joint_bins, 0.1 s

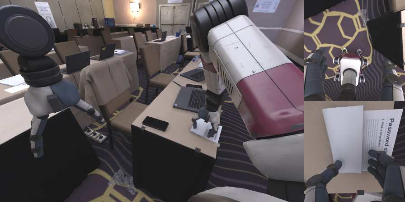R joints 142 19 -45 106 -120 34 -118, 432 -557 20, 5 1 -100, -92 -38 -5, 61, tips 0 -39 145, 23 41 146, 0 40 146, -23 39 146. L joints 141 10 74 90 124 83 -17, 531 -21 269, 0 0 -100, 0 -100 0, 126, tips 0 76 145, 23 -74 147, 0 -74 147, -23 -74 147. Torso joints 124. Camera 218 -52 520, 67 -50 -55, -60 -80 0

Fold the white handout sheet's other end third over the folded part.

127 127 128 128 128 128 129 159 128 127 128 128 130 128 128 130 128 128 130 128 128 128 128 128 128 128 128 255 128 128 128 128 128 128 128 128 128 128 128 128 128
